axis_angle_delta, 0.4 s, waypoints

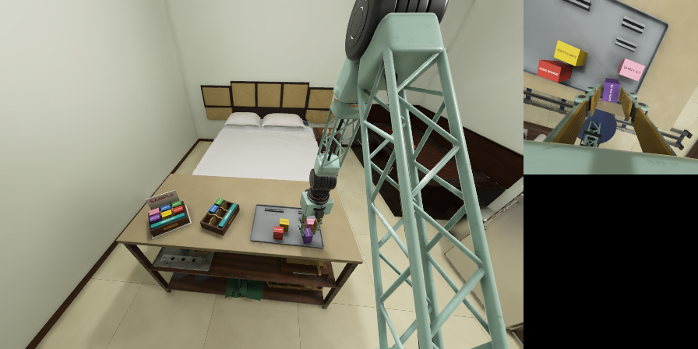R 616 22 889, 0 0 -100, 19 -98 0, 49. Camera 66 217 1665, 79 7 -61, 8 -100 0

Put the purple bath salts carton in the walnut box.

position: 0.0 -0.1 -0.1; rotation: 0.29 -0.20 -0.94 0.9; gripper: 3.2
